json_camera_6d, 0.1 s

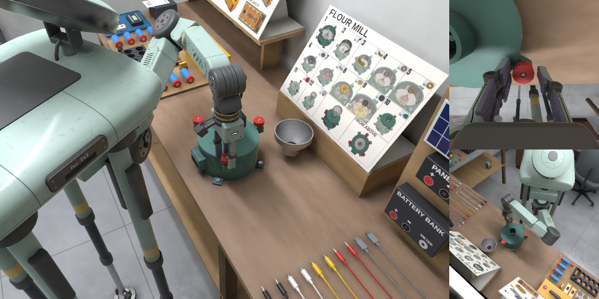R 7 18 1000, 1 70 71, 44 64 -63, 42. Base. Camera 1651, 0 -70 -71
{"arm": {"position": [0.007, 0.018, 1.000], "rotation": [0.899, -0.315, 0.303, 0.437, 0.640, -0.632], "gripper": 0.042}, "base": [0.000, 0.000, 0.000]}

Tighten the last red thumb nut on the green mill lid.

{"arm": {"position": [0.007, 0.018, 1.000], "rotation": [0.582, -0.583, 0.567, 0.813, 0.411, -0.412], "gripper": 0.042}, "base": [0.000, 0.000, 0.000]}
